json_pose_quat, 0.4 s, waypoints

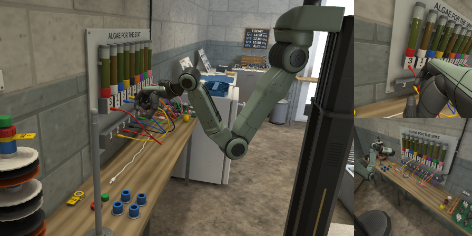R 627 157 1050, 42 18 -89, 74 -64 22, 18, tips 22 31 129, 23 82 131, 8 52 89, -13 48 80. Camera 252 1183 1400, 20 -93 -31, -97 -23 5
{"arm": {"position": [0.627, 0.157, 1.050], "rotation": [0.012, 0.874, 0.424, 0.237], "gripper": 0.018, "thumb": [0.022, 0.031, 0.129], "index": [0.023, 0.082, 0.131], "middle": [0.008, 0.052, 0.089], "ring": [-0.013, 0.048, 0.080]}}

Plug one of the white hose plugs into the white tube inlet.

{"arm": {"position": [0.599, 0.238, 0.936], "rotation": [-0.073, 0.784, 0.580, 0.209], "middle": [0.007, 0.052, 0.089]}}
